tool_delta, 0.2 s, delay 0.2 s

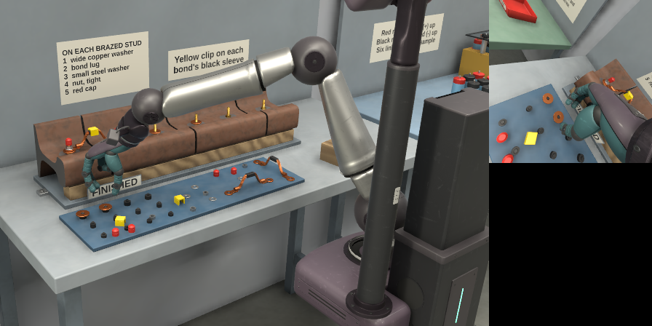R -287 670 1316, 1 100 0, -93 1 38, 39, tips 15 20 124, 24 73 126, 6 74 125, -10 40 66, -22 39 59. Base. Camera 1539, 2 41 91, 100 -4 0

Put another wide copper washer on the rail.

R500500521500500500501t500500500i500500500r500500499l500500500 B500500500
